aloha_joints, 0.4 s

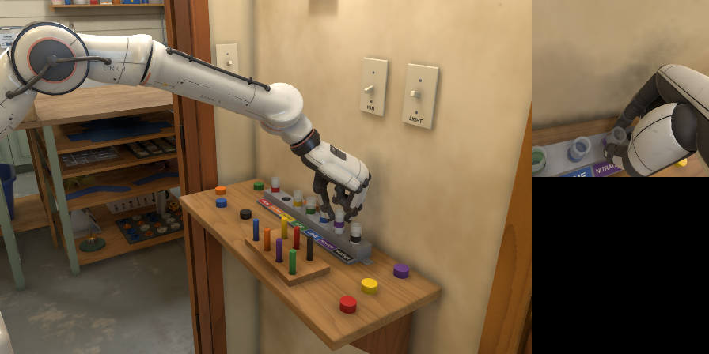R joints 11 44 69 -37 41 45, 850 -185 77, 10 10 -99, 69 -73 0, 8, tips 22 45 176, 22 85 178, 9 64 90, -14 60 80, -31 60 72. Torso joints 483. Camera 161 -786 528, 58 73 -37, 78 -62 -1
[0.192, 0.775, 1.196, -0.652, 0.711, 0.793, 0.06, 0.022, 0.045, 0.176, 0.022, 0.085, 0.178, 0.009, 0.064, 0.090, -0.014, 0.060, 0.080, -0.031, 0.060, 0.072, 0.483]

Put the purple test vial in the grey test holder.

[0.193, 0.785, 1.205, -0.658, 0.692, 0.812, 0.00, 0.023, 0.056, 0.173, 0.024, 0.074, 0.175, 0.009, 0.063, 0.090, -0.015, 0.060, 0.079, -0.030, 0.059, 0.073, 0.483]
